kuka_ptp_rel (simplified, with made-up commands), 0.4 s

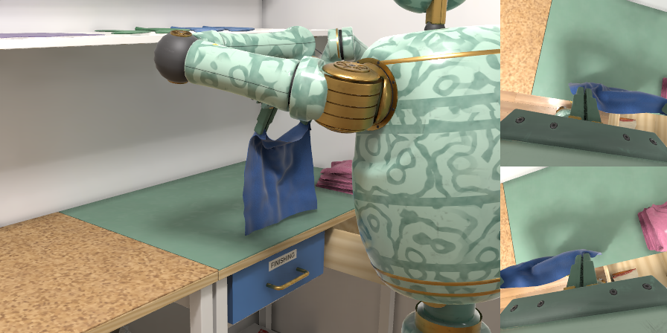R joints 87 23 -65 119 114 -138 127, 472 -55 1063, 46 7 -89, 16 -99 0, 2. L joints 110 34 -88 129 117 -119 143, 439 119 1065, 45 7 -89, 16 -99 1, 2. Torso joints 304. Base. Camera -604 985 1312, 76 -61 -24, -62 -78 0

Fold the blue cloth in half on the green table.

R: PTP_REL {A1 7.73, A2 -0.06, A3 -1.53, A4 1.54, A5 7.47, A6 1.17, A7 3.06}
R: GRIP(2.3)
L: PTP_REL {A1 7.57, A2 0.47, A3 0.07, A4 2.14, A5 8.42, A6 -0.40, A7 2.95}
L: GRIP(4.1)
